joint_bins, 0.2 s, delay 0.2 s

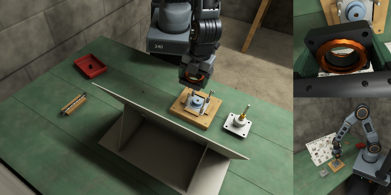R joints -17 20 128 -1 31 42, 394 100 955, 0 -1 -100, 41 91 -1, 80. Torso joints 569. Base. Camera 967 16 1465, -66 -10 -74, -16 99 1

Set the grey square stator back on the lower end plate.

126 137 127 128 119 131 190 128 128 128 128
